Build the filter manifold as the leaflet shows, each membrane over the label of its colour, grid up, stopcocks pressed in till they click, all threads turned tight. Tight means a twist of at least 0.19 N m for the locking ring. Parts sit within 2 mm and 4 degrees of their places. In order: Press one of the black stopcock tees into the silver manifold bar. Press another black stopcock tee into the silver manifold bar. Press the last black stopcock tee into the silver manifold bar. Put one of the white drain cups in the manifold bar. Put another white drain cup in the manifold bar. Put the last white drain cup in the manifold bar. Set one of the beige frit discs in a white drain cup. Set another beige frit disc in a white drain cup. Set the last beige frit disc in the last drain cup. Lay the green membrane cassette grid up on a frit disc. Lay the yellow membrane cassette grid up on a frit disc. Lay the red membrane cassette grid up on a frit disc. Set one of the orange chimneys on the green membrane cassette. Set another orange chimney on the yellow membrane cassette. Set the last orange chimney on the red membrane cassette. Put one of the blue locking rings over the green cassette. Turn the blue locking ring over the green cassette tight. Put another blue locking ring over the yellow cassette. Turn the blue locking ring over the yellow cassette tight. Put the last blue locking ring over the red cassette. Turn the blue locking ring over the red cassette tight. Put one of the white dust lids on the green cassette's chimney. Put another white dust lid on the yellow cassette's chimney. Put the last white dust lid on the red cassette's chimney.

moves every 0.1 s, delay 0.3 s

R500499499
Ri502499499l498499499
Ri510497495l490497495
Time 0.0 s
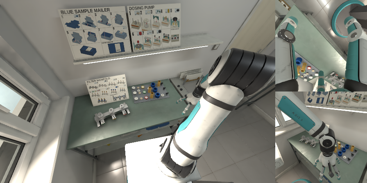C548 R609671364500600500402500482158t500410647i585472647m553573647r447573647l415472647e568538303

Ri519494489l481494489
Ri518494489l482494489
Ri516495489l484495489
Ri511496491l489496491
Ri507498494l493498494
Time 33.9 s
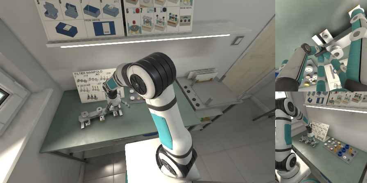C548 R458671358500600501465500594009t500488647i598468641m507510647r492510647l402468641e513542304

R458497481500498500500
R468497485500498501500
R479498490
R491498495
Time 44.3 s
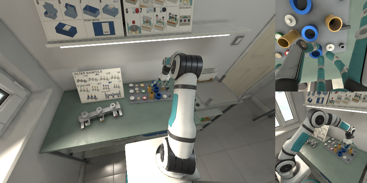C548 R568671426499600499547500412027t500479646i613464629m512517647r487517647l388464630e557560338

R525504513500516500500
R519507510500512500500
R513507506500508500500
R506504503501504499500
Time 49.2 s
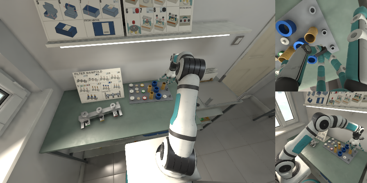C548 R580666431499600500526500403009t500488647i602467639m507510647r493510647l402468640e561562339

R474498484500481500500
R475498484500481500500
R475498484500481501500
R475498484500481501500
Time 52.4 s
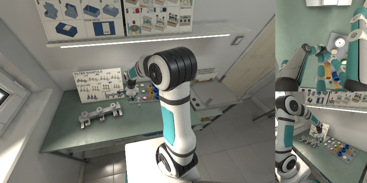C548 R491667378500600500549500587009t500488647i602467639m508510647r493510647l402468640e527539308

R476500484500481501500
R476500484500481501500
R476501484500481500500
R476501484500481500500
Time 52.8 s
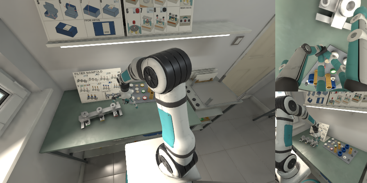C548 R482667372500600500526500597009t500488647i602467639m508510647r493510647l402468640e524539306

R476500485500481501500
R476500485500481501500
R478500485500482500500
R480500486500483500500
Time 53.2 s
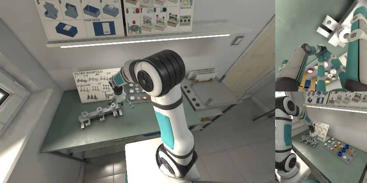C548 R471668366500600500497500600009t500488647i602467639m508510647r493510647l402468640e520540305

R485500489500487501500
R490500493500492501500
R496499496500496500500
hold
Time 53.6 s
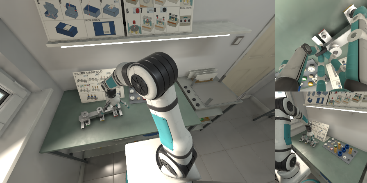C548 R460668359500600500468500595009t500488647i602467639m508510647r493510647l402468640e515541303

R501499499
hold
Rm498497498r502495497
hold
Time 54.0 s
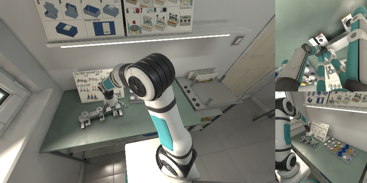C548 R458668358500600500463500593009t500488647i602467639m508510647r493510647l402468640e515541303

R502499500
R503499500
hold
hold
hold
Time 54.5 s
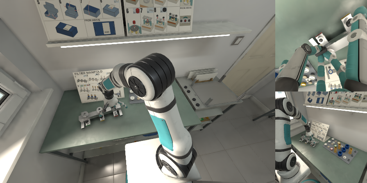C548 R458668358500600500463500593009t500488647i602467639m508510647r493509647l402468640e515541303

R500509499500497500500
R500519500500495500500
R500521500500496500500
R500516500
R501512499
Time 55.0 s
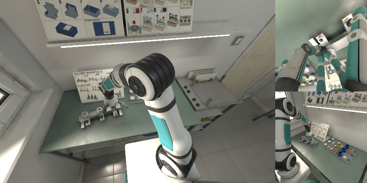C548 R458671358500600500460500592009t500488647i602467639m508510647r493509647l402468640e513542305

R501509499
R501509499
R501509499
R502509499
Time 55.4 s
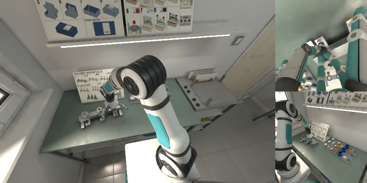C548 R458678358500600500458500591009t500488647i602467639m508510647r493509647l402468640e511545307

R502507499
R501503499
hold
hold
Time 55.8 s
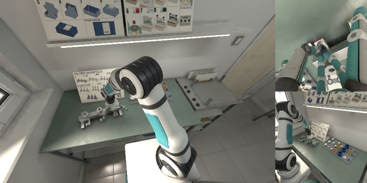C548 R458683358500600500458500591009t500488647i602467639m507510647r493509647l402468640e509547309

R501503499
R501507499
R501509499
R501511499
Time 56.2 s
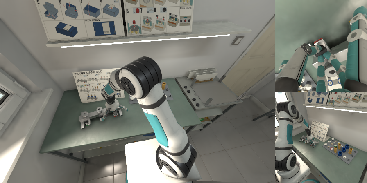C548 R458683358500600500458500591009t500488647i602467639m507510647r493510647l402468640e508547309

R501514499
R501516499
R501518499
R501521499
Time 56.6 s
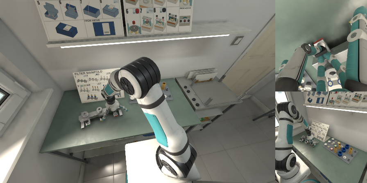C548 R457684359500600500458500591008t500489646i602467639m507510647r493510647l402468640e507548310

hold
R500520499
R500515500
R500509499
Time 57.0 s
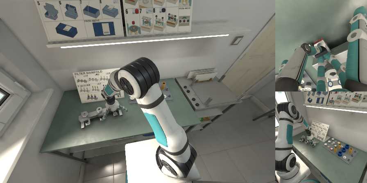C548 R457685359500600500458500591008t500490645i602467639m507511647r493510647l402468640e506548311

R501503499
R501498499
R501496499
R501495499
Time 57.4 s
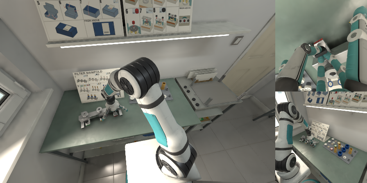C548 R457685359500600500458500591008t500489645i602467639m507511647r493510647l402468640e507548311

R501495499
Rt500506497m498496498r503496497
hold
hold
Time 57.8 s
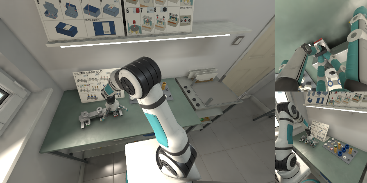C548 R458684358500600500458500591009t500488647i602467639m507511647r492510647l402468640e508547309

Rt500503499i501500499m499498499r501497499
Rt500499500i501500500m500499500r500499500
Rm501500500r499500500
Rt500499500m501501500r499500500
Rt500499500i501500500r499501500
Rt500499500i499500501m501501500
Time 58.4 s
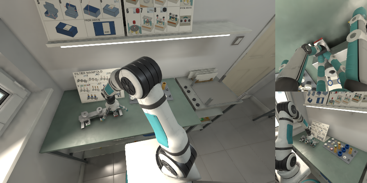C548 R458683358500600500458500591011t500487647i601467639m507512648r492511648l402468640e509547309

Rt500495499i500499500m503504499r497504499l499500499
Ri505498496l492498495
Rt500496500m503502500l490497493
Ri505499496l490497492
